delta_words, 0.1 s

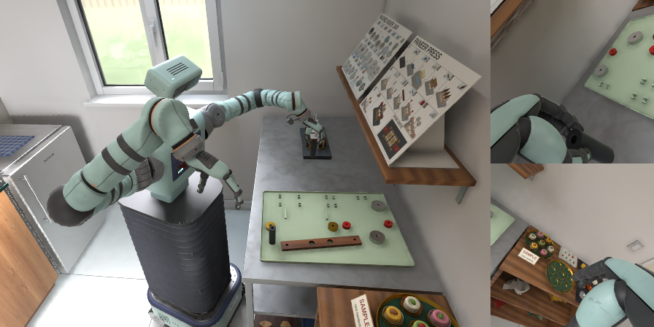R -75 437 511, 0 100 0, 90 0 -44, 81, tips 13 -10 103, 18 89 104, 3 90 105. L 266 680 1120, 0 100 -1, -96 0 28, 17, tips 13 -25 104, 20 -55 105, 5 -54 104. Base. Camera 874, -2 57 82, 100 4 0

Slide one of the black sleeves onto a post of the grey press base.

R right 0 L right 10 up 12 away 52 ccw 1 close 15t501487496i499508498m500507497 B500500500
